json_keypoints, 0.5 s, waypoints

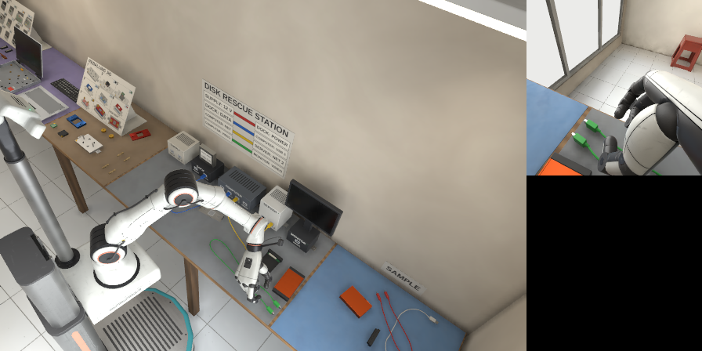R 461 -419 67, 13 -46 -88, -97 -26 -1, 21, tips 24 37 155, 24 96 156, 9 62 105, -14 57 94, -30 55 85. Base. Camera -142 -819 1550, 52 43 -73, 72 -69 11
{"arm": {"points": [445.0, -363.6, 172.8, 480.7, -413.4, 67.6, 441.6, -423.9, 67.1], "thumb": [24.2, 37.0, 154.9], "index": [24.2, 96.0, 156.4], "middle": [9.2, 61.5, 105.0], "ring": [-13.9, 56.7, 93.8], "little": [-30.3, 55.1, 84.6]}, "base": [0.0, 0.0, 0.000]}

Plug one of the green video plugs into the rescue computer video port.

{"arm": {"points": [438.8, -409.6, 139.2, 468.8, -462.7, 33.8, 428.6, -469.1, 33.4], "thumb": [24.6, 37.2, 155.6], "middle": [9.2, 61.5, 105.1], "ring": [-14.0, 56.8, 93.8], "little": [-29.9, 55.0, 84.6]}}
